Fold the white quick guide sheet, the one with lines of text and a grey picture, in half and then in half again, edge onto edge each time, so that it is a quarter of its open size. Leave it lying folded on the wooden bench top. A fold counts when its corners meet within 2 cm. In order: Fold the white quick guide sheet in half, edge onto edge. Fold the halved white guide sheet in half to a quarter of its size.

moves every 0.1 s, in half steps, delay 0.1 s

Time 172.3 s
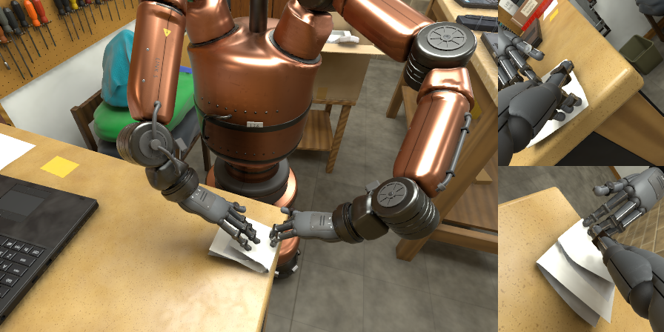C543 R488622333493600502596507472023t547587562i521616586m504629585r486618586e473530396 L529627332490599511597512477000t546413563i518412604m503409604r489410602e588557381

R519526479
R514528490
R507526496
R502522499
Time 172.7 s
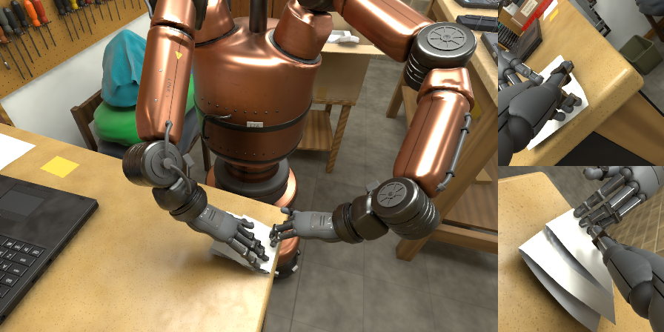C543 R492628329493600502596507472023t547587562i521616586m504629585r486618586e474539395 L529627332490599511597512477000t546413563i518412604m503408604r489410602e588557381

R500512500
R498502501 L499504502
R497488503 L498492501e502496501
R492472506 L498476501e504488499
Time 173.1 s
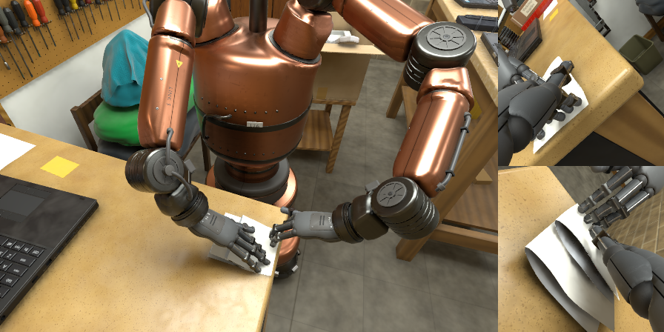C543 R492629329494600502596506471024t547587562i521617585m504629584r485618586e474538395 L529627332491599511597512477000t546413563i518412604m503409604r489410602e589557382

R481454515499502502500 L500460500
R469448526 L502452499
R459452538500504500500e474422515 L509454497
R454462547500508500500e471424518 L515462492
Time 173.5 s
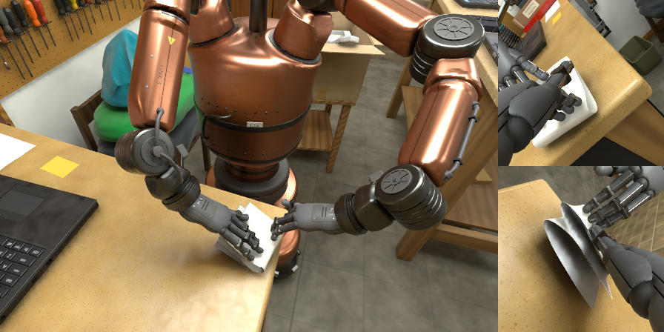C543 R487620333493600502595507470023t547587562i521617586m504629585r485618586e471524397 L530619332492599511597511477000t546413563i518412604m503410605r489410602e591551382

R456474549500508500500 L511476493
R461484545502506501500
R477494526
R491498508
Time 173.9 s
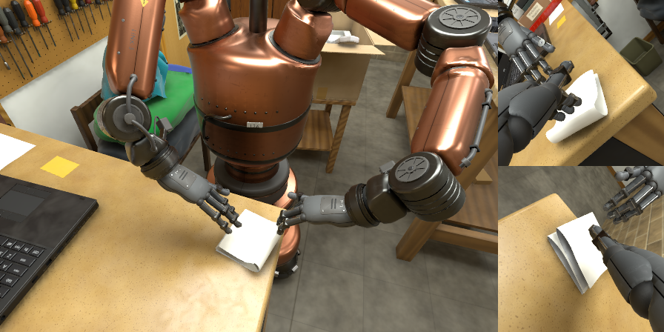C543 R478615343494600502594507465023t547587562i521616586m504629585r485618586e466513401 L531614331492599511597511477000t546413563i518412604m503410605r489410602e591549382

R499500502500500500500
R500500500
hold
R497496503 L502502499
